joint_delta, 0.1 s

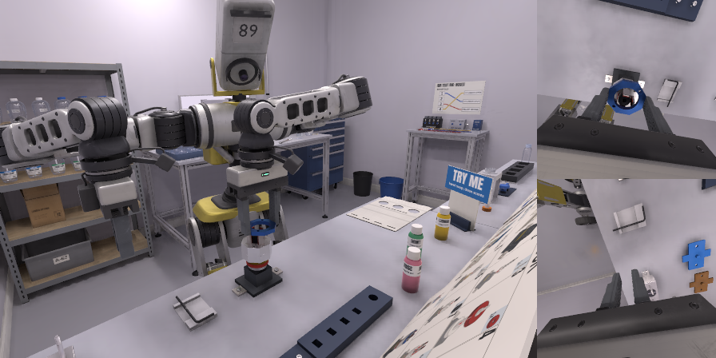R joints 86 80 -75 115 -86 100 -62, 366 -365 162, 0 0 -100, 99 12 0, 19. L joints 103 -8 -97 77 -75 84 -89, 387 -122 148, 0 0 -100, 13 -99 0, 59. Torso joints 422. Base. Camera 860 -354 394, -84 45 -28, 48 87 -4

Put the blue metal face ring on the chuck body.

L500500500510499497510490 B500500500
